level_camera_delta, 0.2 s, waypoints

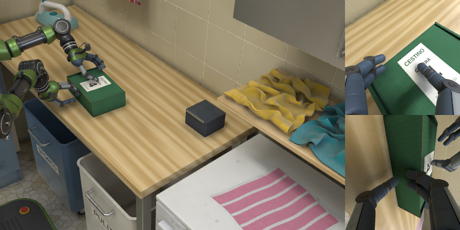R -381 1054 1503, 69 53 49, 43 -85 31, 15, tips 0 -17 145, 12 16 147, -12 15 146. L -289 1006 1614, 72 69 0, -16 17 -97, 62, tips 0 38 145, 12 -41 146, -12 -41 146. Base. Camera 1102, 2 60 80, 100 -3 0

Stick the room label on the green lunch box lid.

R500500500500500500501t500500501i500500500m500500500 L484504487501500501507t500507501i500500500 B500500500
